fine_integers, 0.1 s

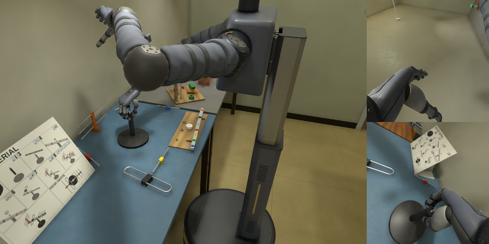R 524 83 136, 0 -1 -100, 58 82 -1, 16, tips 11 30 124, 24 59 125, 6 63 126, -10 41 58, -22 41 53. L 547 165 545, 79 -11 -61, -26 84 -48, 96, tips 15 12 123, 21 -106 124, 4 -106 125, -13 -107 122, -28 -104 102. Camera -51 993 792, 27 -79 -55, -95 -32 0
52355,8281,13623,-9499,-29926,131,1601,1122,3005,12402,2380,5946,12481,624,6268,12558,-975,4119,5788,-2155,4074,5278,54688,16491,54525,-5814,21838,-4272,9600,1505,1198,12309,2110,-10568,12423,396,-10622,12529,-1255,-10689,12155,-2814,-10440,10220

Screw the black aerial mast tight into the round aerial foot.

52486,8215,13507,-9629,-29883,134,122,1922,5305,11602,2234,5116,12168,524,4868,11958,-975,4219,5588,-2155,4174,5078,54779,16526,54521,-5815,21838,-4268,9600,1501,1195,12310,2112,-10562,12425,395,-10616,12531,-1257,-10692,12153,-2815,-10437,10222
